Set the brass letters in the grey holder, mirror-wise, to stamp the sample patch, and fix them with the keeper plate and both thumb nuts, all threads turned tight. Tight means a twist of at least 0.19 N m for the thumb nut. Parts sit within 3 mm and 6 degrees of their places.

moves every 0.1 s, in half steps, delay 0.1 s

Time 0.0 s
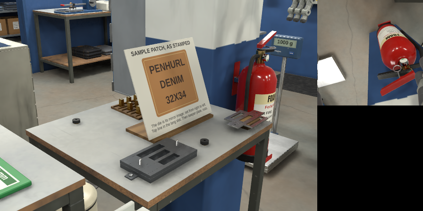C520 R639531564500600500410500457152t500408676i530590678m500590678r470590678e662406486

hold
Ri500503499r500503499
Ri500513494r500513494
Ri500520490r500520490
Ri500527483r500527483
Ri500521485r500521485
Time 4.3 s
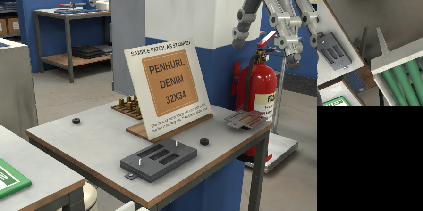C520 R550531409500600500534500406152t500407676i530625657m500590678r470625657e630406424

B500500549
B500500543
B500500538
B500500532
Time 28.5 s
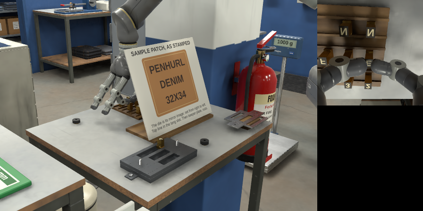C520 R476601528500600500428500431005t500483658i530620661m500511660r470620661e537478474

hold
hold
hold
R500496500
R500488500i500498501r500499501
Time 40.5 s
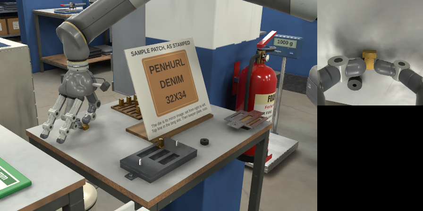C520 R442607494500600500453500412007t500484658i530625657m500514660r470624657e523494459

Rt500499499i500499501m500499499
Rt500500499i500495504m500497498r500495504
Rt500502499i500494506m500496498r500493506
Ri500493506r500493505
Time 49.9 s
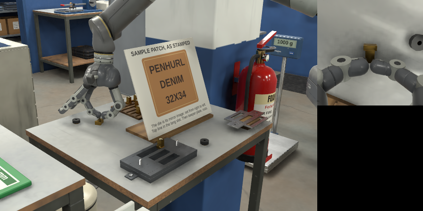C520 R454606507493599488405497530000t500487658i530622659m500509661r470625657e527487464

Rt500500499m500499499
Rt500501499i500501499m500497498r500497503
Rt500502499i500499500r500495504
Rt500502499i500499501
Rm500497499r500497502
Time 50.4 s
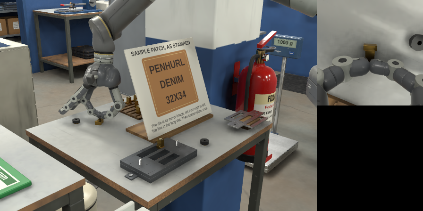C520 R454606507493599488405497530000t500488658i530618663m500508660r470620661e527487464

Ri500501499r500496503
hold
hold
R500498498i500499501
Ri500498502r500499501
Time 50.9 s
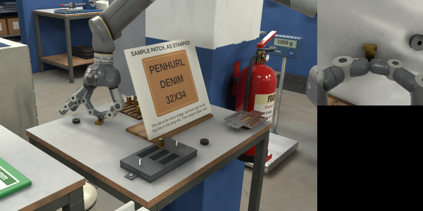C520 R454606507493599488405497530000t500488658i530619662m500508660r470617663e527487464

R500498498i500499501
R498496498i500501499
R498494496
R498494494t500501499i500501499
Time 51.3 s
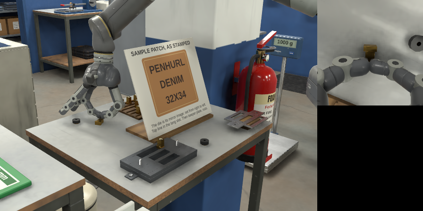C520 R454605506493599488405497530000t500488658i530618663m500508660r470616664e528487463

R498494494m500498499
R498494494
R500494492
R500496492
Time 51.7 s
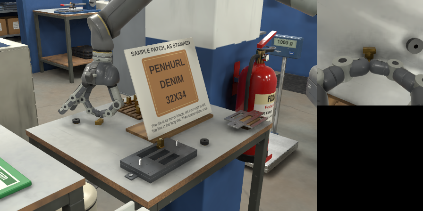C520 R454604505493599488405497530000t500487658i530616664m500508660r470616664e528486462

Rt500501499
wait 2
Rt500500499i500504496m500499499
Rt500497499i500505496m500504499r500504497
Rt500493500i500509492m500509500r500508494
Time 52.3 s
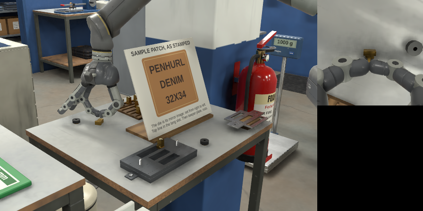C520 R454604504493599488405497530000t500487658i530616664m500508660r470616664e528485462

Rt500493500m500510500r500508493
Ri500505496
Ri500505496
Ri500503497
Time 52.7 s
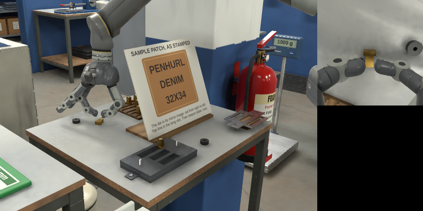C520 R454604504493599488405497530014t500480658i530623659m500517660r470624657e528485462

hold
R500498502496500502500
R502498510490500506500i500503497
R505498516486498510500
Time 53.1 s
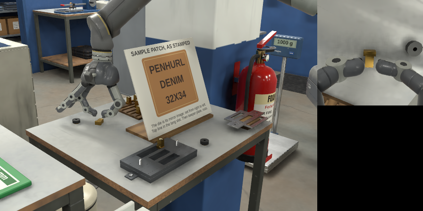C520 R453604504491599486405496530015t500480657i530622660m500518660r470624657e529485464

R505498516484498511500
R504498512486500508500
hold
Ri500504496
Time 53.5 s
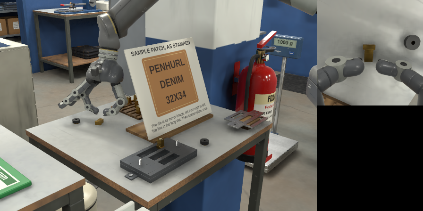C520 R455603507485596476405493530015t500479657i530622660m500518660r470624657e532486471

hold
hold
R500508500
R500516500
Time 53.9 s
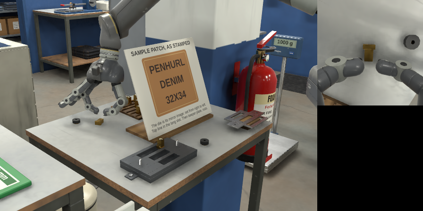C520 R454603507485596476405492530015t500479657i530622659m500518660r470624657e532486471

R500518498
R500514498
R500510500
R500508500
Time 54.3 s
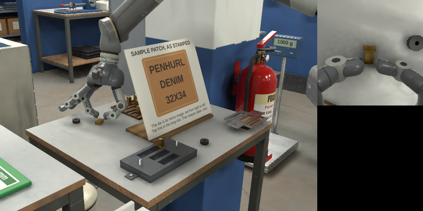C520 R454607507485596476405493530015t500479657i530622659m500518660r470625657e531489472

hold
hold
hold
Rt500505500i500503497m500495500
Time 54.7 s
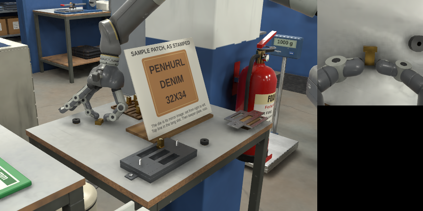C520 R454608507485596476405493530015t500479657i530622659m500518660r470625657e531489472

hold
Rm500495500
Rt500504500m500495500
Rt500499500i500502498m500498499r500499502
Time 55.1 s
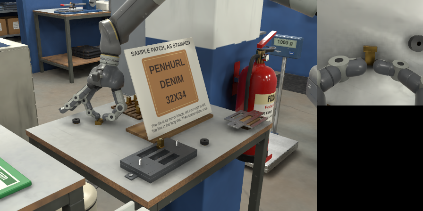C520 R454608507485596476405492530007t500483658i530621660m500514661r470625657e531489472

Ri500501499r500495504
Rt500499499i500500499r500494505
Rt500502499i500500499m500498499r500497503
Ri500501499r500502498
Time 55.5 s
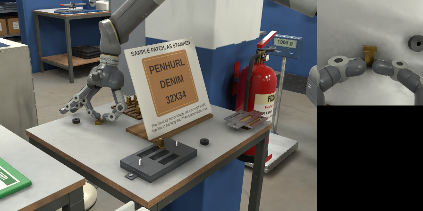C520 R454608507485596476405492530007t500483657i530617664m500513660r470616664e531489472

hold
Rt500501500
hold
Rr500504497
hold
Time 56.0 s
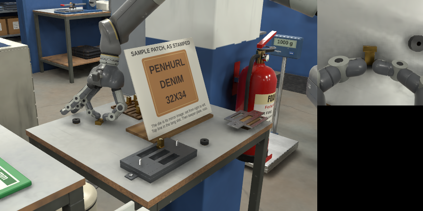C520 R454608507485596476405492530007t500483658i530616664m500513660r470615665e531489472

R500500500
R500498500
hold
R500496498
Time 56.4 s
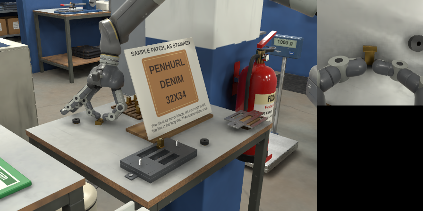C520 R454607507485596476405493530007t500483658i530616664m500513660r470619662e531489472

R498494496
R498492496
R498492494
R498492492
